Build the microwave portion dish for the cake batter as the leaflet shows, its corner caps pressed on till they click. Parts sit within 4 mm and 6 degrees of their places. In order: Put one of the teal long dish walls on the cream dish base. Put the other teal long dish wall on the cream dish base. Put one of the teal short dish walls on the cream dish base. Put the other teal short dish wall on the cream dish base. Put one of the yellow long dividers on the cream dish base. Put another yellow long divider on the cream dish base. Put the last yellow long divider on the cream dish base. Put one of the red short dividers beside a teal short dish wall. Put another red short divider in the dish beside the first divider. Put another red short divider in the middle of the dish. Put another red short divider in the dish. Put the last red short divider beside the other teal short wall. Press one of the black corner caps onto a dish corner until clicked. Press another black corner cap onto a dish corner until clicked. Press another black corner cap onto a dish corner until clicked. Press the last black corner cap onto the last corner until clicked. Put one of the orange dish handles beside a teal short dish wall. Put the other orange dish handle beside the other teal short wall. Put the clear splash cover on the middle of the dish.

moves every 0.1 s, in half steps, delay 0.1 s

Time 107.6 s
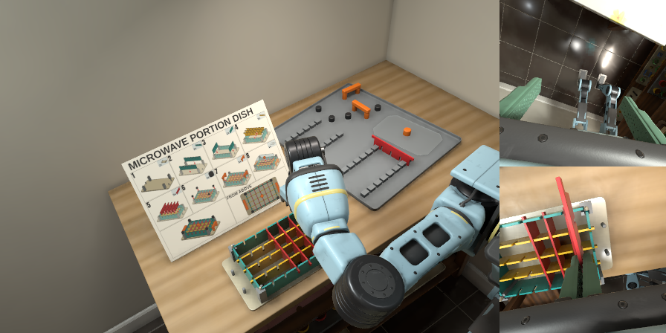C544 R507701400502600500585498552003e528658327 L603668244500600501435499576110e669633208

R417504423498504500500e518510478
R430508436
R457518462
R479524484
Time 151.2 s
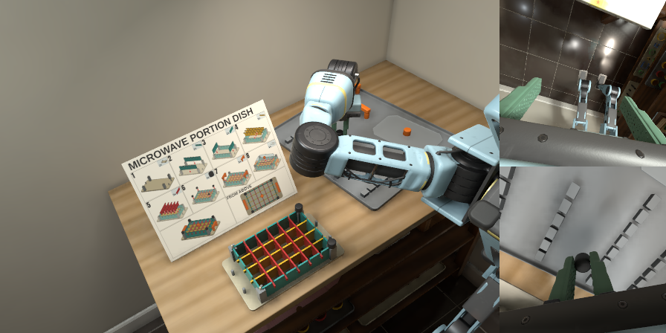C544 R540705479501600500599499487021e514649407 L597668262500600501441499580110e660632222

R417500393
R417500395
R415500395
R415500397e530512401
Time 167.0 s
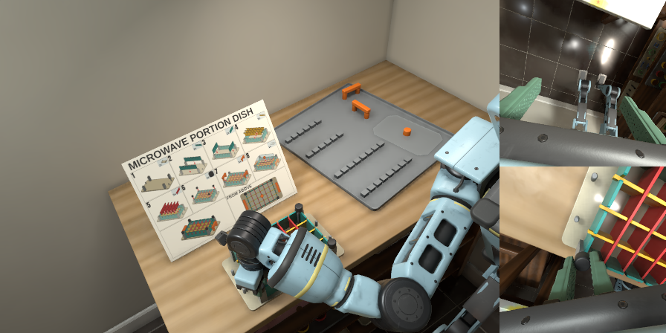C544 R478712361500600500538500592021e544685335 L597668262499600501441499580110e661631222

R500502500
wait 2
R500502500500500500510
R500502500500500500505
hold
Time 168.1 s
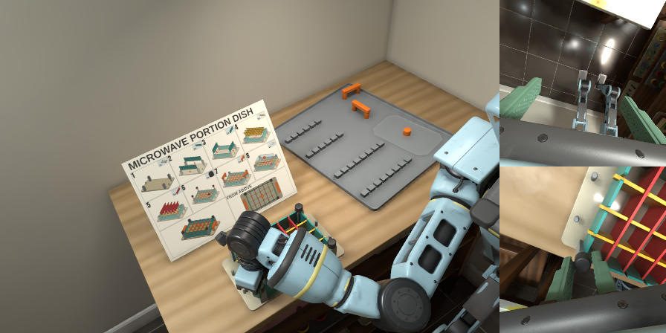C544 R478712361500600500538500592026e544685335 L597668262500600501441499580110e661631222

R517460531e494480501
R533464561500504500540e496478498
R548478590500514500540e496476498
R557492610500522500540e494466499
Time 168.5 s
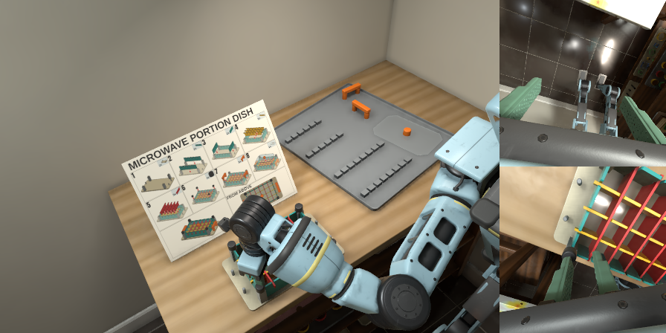C544 R481705368500600500539500592035e543681335 L597668262500600501441499580110e661631222

R562498619500534500540e492444499
R564500619500544498528e483432507
R564502619500550498500e470450523
R564502621502552498500e461456535
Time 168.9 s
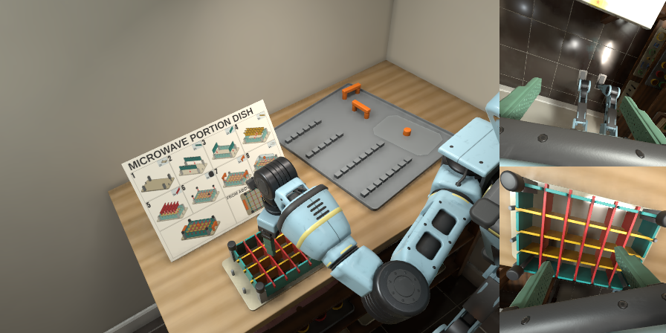C544 R494704392499600499560501580092e541670335 L597668262500600501441499580110e661631222

R565500623502552498500e452464548
R564500619502552500500e449460560
R564500621502552500500e446456573
R564500619500552500500
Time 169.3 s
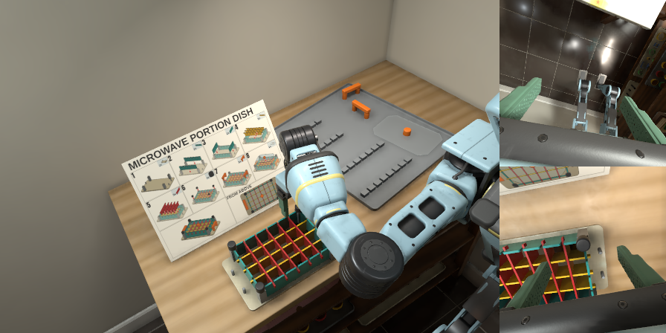C544 R508704418500600500586501552092e531661346 L597668262500600501441499580110e661631222

R564502621500552500500
R562502621502552498500
R562500619502552498500
R562500617500550500500
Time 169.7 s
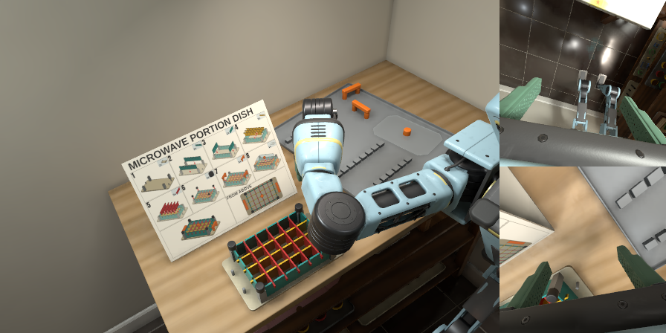C544 R524704447500600499599500510092e516657374 L597668262500600501441499580110e661632222

R564500617500550500500
R566500619502552500500
R562500617502550500500
R562500617502550500500
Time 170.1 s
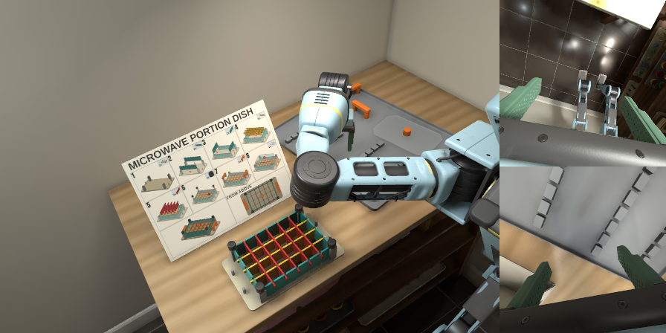C544 R536704469500600499597500477092e513656397 L597668262499600501441499580110e661632222

R564500617500550500500
R564500617500550500500
R562500617502552500500
R562500615502550500500
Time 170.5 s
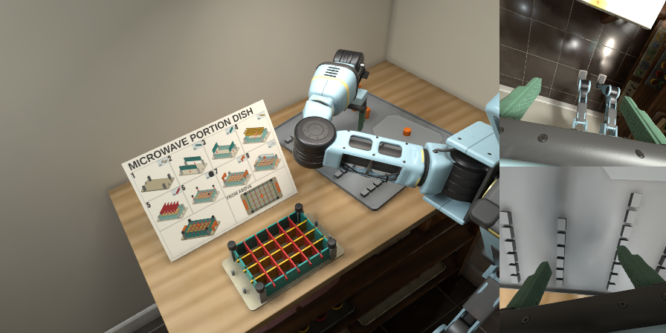C544 R550704495500600499581499442092e518656426 L597668262500600501441499580110e661632222

R562502615502542500500
R560506615502534500500
R553516604502522500500
R543528585502510502500
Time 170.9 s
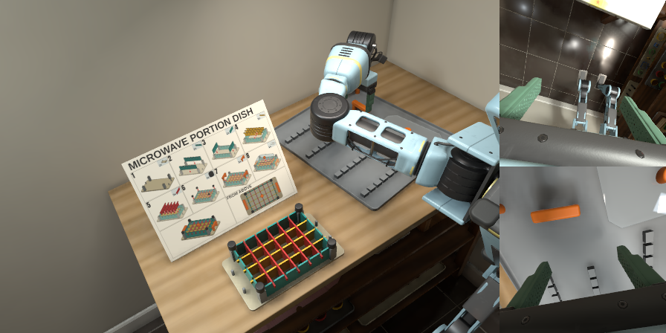C544 R564704520500600499558499419092e531660451 L597668262500600501441499580110e661632222

R524534550502504502500
R508532521
R497518506
hold
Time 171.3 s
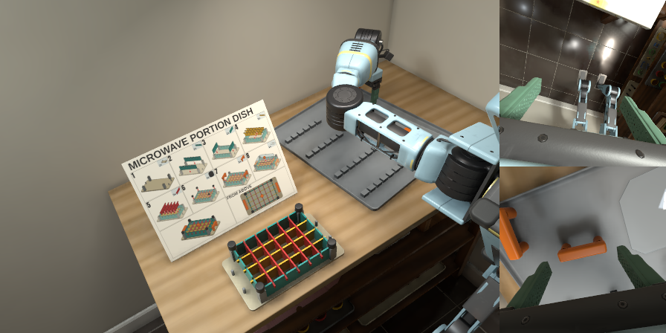C544 R570711532499600499554500416092e541663462 L597668262500600501441499580110e661632222

hold
hold
hold
R500510500
R500520500500500498500
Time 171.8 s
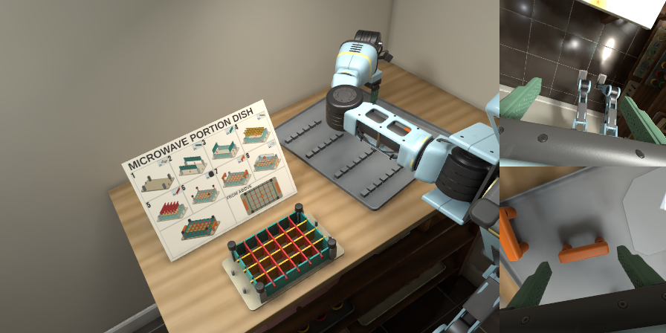C544 R570711532499600500554500416092e541663462 L597668262500600501441499580110e661631222

R500530500
R500532500
R500528500
R500520500
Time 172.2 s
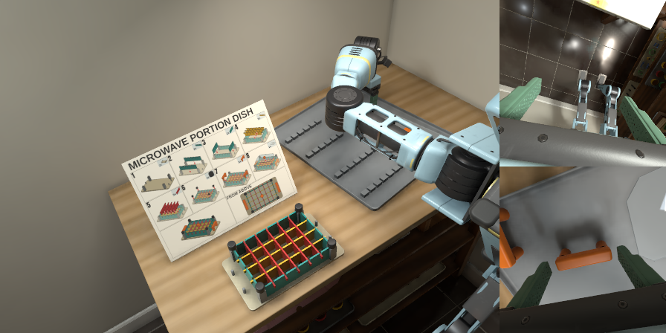C544 R570717532500600500554500416092e541663461 L597668262500600501441499580110e661631222

R500510500
R500504500
R500502500
hold
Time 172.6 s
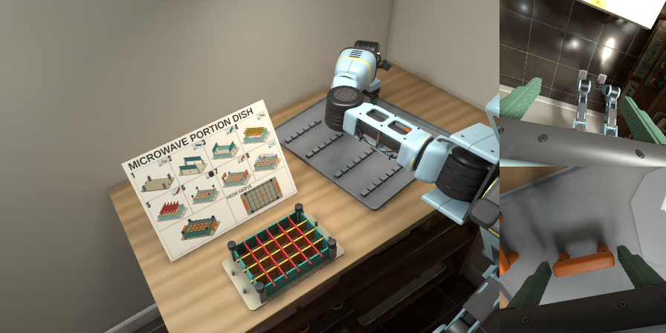C544 R570720532500600500554500416092e541663461 L597668262500600501441499580110e661631222

R500500500500500500460
R500500500500500500460
R500500500500500500460
R500500500500500500460
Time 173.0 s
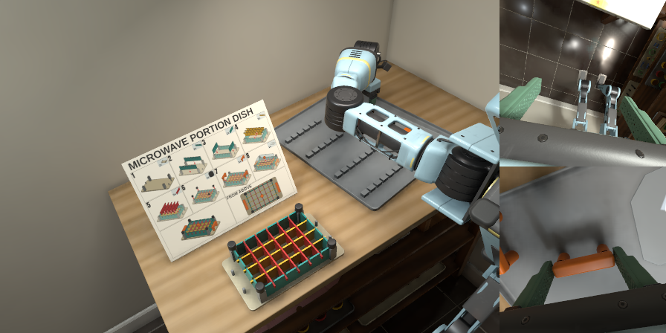C544 R570720532500600500554500416078e541663461 L597668262500600501441499580110e661631222

R500500500500500500490
R500500500500500500490
R500500500500500500490
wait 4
R500484500
R498464498
R493438485
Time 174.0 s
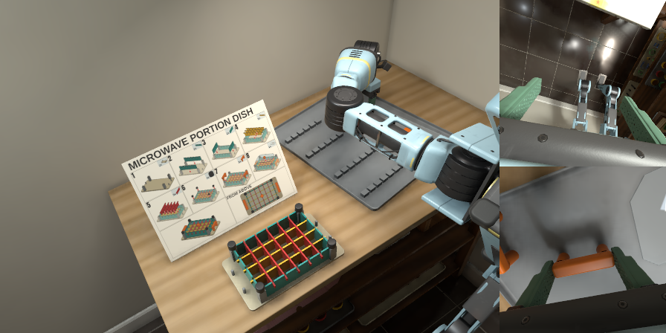C544 R570719532500600500554500416077e541663461 L597668262500600501441499580110e661631222

R487420465
R472426430e449474444
R459448397
R452468380
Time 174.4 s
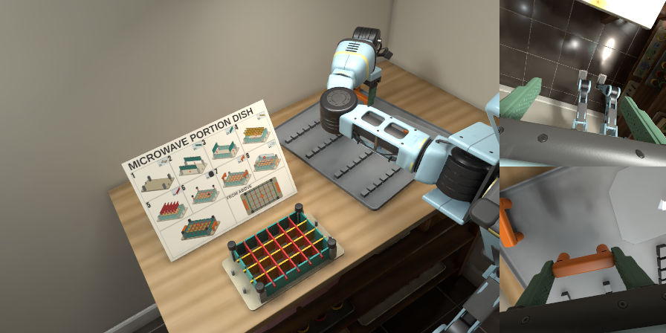C544 R567704524500600501554500416077e534660455 L597668262500600501441499580110e661632222

R451484374498502500500
R451494374
R451500374498502498500
R449502372498502498500
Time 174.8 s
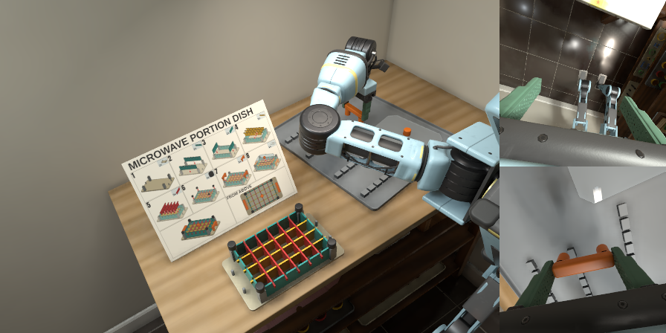C544 R556700498500600501553501415077e519656431 L597668262500600501441499580110e661632222

R449502370
R451502372498502500500e486484355
R449502372e499480346
R449500370e513500346
